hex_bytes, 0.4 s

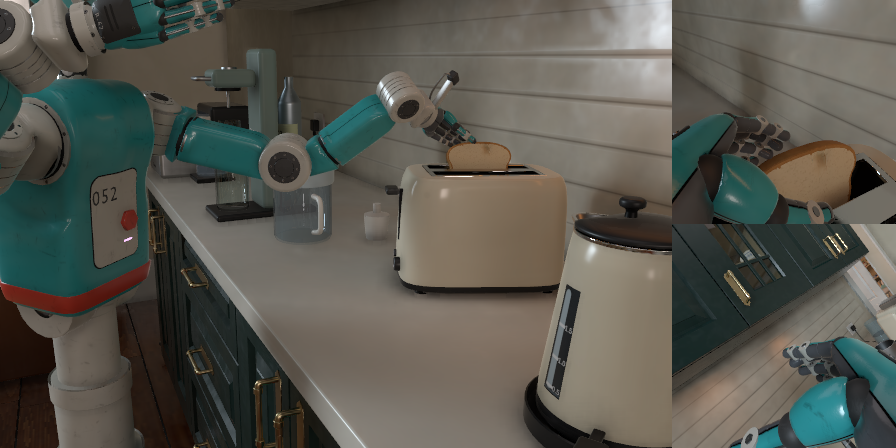R -122 -55 575, 72 -17 67, 65 -18 -74, 63, tips 10 -8 81, 14 69 82, 3 70 83, -8 70 80, -19 69 68. L 221 128 1024, 83 56 2, 0 2 -100, 50, tips 10 0 82, 14 -61 83, 3 -61 83, -8 -61 81, -18 -60 72. Camera 371, 0 26 96, 100 0 0

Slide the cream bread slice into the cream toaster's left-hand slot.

8008008008008008000008008008008008008008008008008008008008008008008817FC74980080080032E8008008008008008008008008008008008007FE7ED7F9
